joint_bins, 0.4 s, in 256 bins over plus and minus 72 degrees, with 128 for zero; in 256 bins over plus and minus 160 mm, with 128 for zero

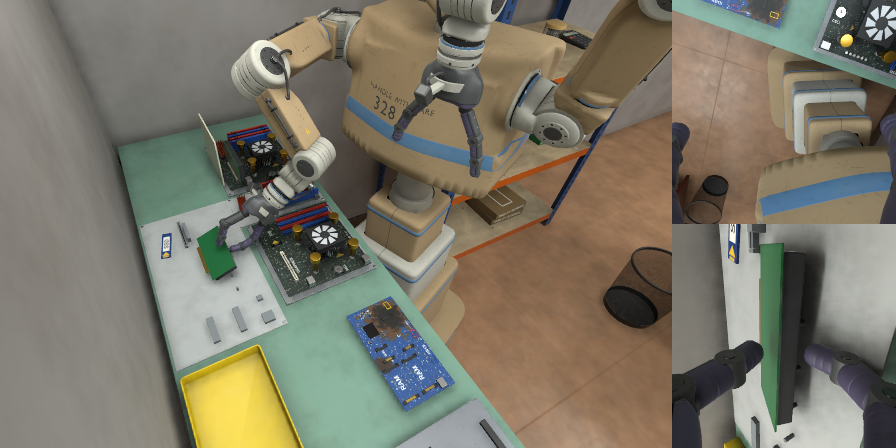R joints 99 -7 -136 101 -80 -41 50, 492 -199 30, 74 -28 -61, -57 22 -79, 27, tips 0 -22 146, 0 22 147. L joints 161 17 -111 108 -70 62 -90, 279 154 352, 0 0 -100, 0 -100 0, 126, tips 0 75 146, 0 -74 147. Torso joints 458. Base. Camera 804 376 719, -55 -44 -71, -65 76 3

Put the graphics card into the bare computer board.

128 130 127 125 132 127 123 34 128 132 128 128 123 128 128 128 128 128 128 128 128 255 128 128 128 128 128 128 128 128 128 128
